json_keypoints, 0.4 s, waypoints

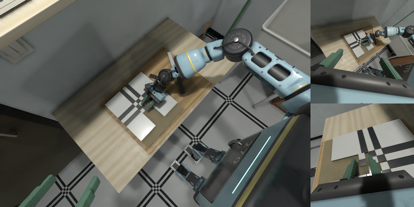R 506 2 56, 4 75 -66, 100 -5 0, 36. L 389 315 456, 38 -64 -67, -70 -67 25, 110. Base. Camera 294 136 806, 23 -23 -95, -73 -68 -1
{"right": {"points": [501.2, -88.7, 134.5, 477.8, 3.0, 55.6, 533.5, 0.5, 55.8]}, "left": {"points": [343.9, 391.4, 536.5, 343.7, 270.9, 472.4, 434.7, 358.1, 440.2]}, "base": [0.0, 0.0, 0.000]}

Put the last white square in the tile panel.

{"right": {"points": [461.1, -170.1, 156.7, 484.4, -78.5, 77.7, 532.1, -107.3, 77.9]}, "left": {"points": [343.7, 391.1, 536.7, 343.5, 270.7, 472.5, 434.4, 357.9, 440.3]}, "base": [-0.2, -0.1, 0.000]}
